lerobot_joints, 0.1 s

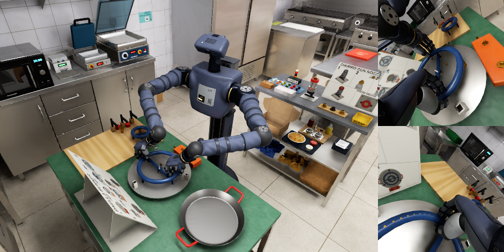R joints 95 1 -108 63 -102 103 -40, 611 -57 932, 3 3 -100, 18 -98 -2, 16, tips 15 29 124, 21 61 125, 4 60 125, -13 57 122, -27 56 109. L joints 85 44 -90 86 110 -58 -46, 574 147 938, 4 2 -100, -18 98 2, 20, tips 15 -27 125, 21 -62 126, 4 -63 126, -12 -65 121, -27 -60 109. Torso joints 675. Base. Camera 1199 688 1819, -65 -49 -59, -61 79 2
{"right_j1.pos": 94.6, "right_j2.pos": 1.3, "right_j3.pos": -107.6, "right_j4.pos": 62.7, "right_j5.pos": -102.3, "right_j6.pos": 103.0, "right_j7.pos": -40.2, "right_grip.pos": 16, "right_thumb_x.pos": 14.9, "right_thumb_y.pos": 29.5, "right_thumb_z.pos": 124.3, "right_index_x.pos": 21.2, "right_index_y.pos": 60.7, "right_index_z.pos": 125.2, "right_middle_x.pos": 3.6, "right_middle_y.pos": 59.8, "right_middle_z.pos": 125.4, "right_ring_x.pos": -12.8, "right_ring_y.pos": 57.4, "right_ring_z.pos": 121.6, "right_little_x.pos": -27.5, "right_little_y.pos": 56.1, "right_little_z.pos": 109.5, "left_j1.pos": 85.3, "left_j2.pos": 44.1, "left_j3.pos": -90.0, "left_j4.pos": 86.1, "left_j5.pos": 110.1, "left_j6.pos": -57.8, "left_j7.pos": -45.9, "left_grip.pos": 21, "left_thumb_x.pos": 15.0, "left_thumb_y.pos": -27.4, "left_thumb_z.pos": 124.6, "left_index_x.pos": 21.5, "left_index_y.pos": -62.1, "left_index_z.pos": 125.7, "left_middle_x.pos": 3.6, "left_middle_y.pos": -63.2, "left_middle_z.pos": 125.9, "left_ring_x.pos": -12.3, "left_ring_y.pos": -65.1, "left_ring_z.pos": 120.8, "left_little_x.pos": -27.5, "left_little_y.pos": -60.3, "left_little_z.pos": 108.9, "t1.pos": 674.6, "forward.pos": 0.0, "left.pos": 0.0, "turn_left.pos": 0.0}

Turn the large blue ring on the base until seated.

{"right_j1.pos": 94.6, "right_j2.pos": 1.2, "right_j3.pos": -107.6, "right_j4.pos": 62.6, "right_j5.pos": -102.2, "right_j6.pos": 103.1, "right_j7.pos": -40.0, "right_grip.pos": 20, "right_thumb_x.pos": 14.9, "right_thumb_y.pos": 27.0, "right_thumb_z.pos": 124.3, "right_index_x.pos": 21.2, "right_index_y.pos": 63.2, "right_index_z.pos": 125.2, "right_middle_x.pos": 3.7, "right_middle_y.pos": 62.3, "right_middle_z.pos": 125.4, "right_ring_x.pos": -12.7, "right_ring_y.pos": 60.0, "right_ring_z.pos": 121.7, "right_little_x.pos": -27.5, "right_little_y.pos": 59.7, "right_little_z.pos": 109.5, "left_j1.pos": 85.4, "left_j2.pos": 44.1, "left_j3.pos": -90.0, "left_j4.pos": 86.2, "left_j5.pos": 110.1, "left_j6.pos": -57.9, "left_j7.pos": -45.7, "left_grip.pos": 25, "left_thumb_x.pos": 15.0, "left_thumb_y.pos": -24.9, "left_thumb_z.pos": 124.6, "left_index_x.pos": 21.4, "left_index_y.pos": -65.0, "left_index_z.pos": 125.6, "left_middle_x.pos": 3.6, "left_middle_y.pos": -66.2, "left_middle_z.pos": 125.9, "left_ring_x.pos": -12.3, "left_ring_y.pos": -68.2, "left_ring_z.pos": 120.8, "left_little_x.pos": -27.5, "left_little_y.pos": -63.9, "left_little_z.pos": 108.9, "t1.pos": 674.5, "forward.pos": 0.0, "left.pos": 0.0, "turn_left.pos": 0.0}
